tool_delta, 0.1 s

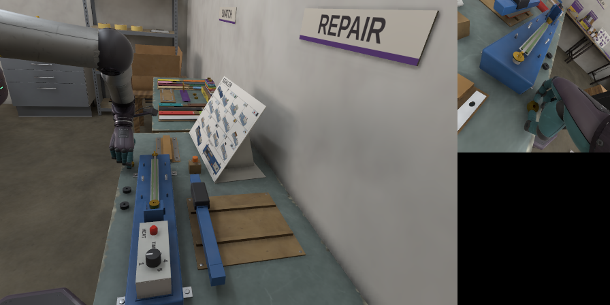R -305 505 831, 0 100 0, 23 0 -97, 9, tips 18 29 107, 18 63 108, 7 43 68, -10 40 61, -21 40 55. Base. Camera 511, 4 45 89, 100 -8 0

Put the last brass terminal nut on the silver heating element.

R500500481500500500491t500505498i501494497m500500498r500501498l500500499 B500500500
